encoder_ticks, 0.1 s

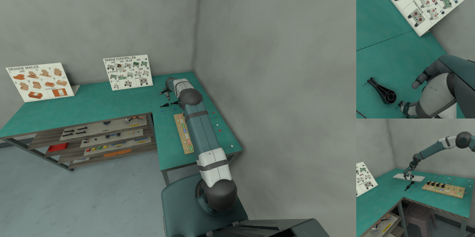R joints -2 58 58 27 -6, 812 40 96, 0 -6 -100, 99 12 -1, 20, tips 15 23 125, 15 71 126, 7 43 74. Torso joints 618. Base. Head -14 49. Camera 16 154 746, 64 -16 -75, -25 -97 0
2023,2708,2710,2358,1978,20,15,23,125,15,71,126,7,43,74,618,0,0,2048,1884,2605

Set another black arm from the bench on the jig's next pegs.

2023,2709,2710,2353,1980,20,15,23,125,15,71,126,7,44,74,618,0,0,2048,1884,2605
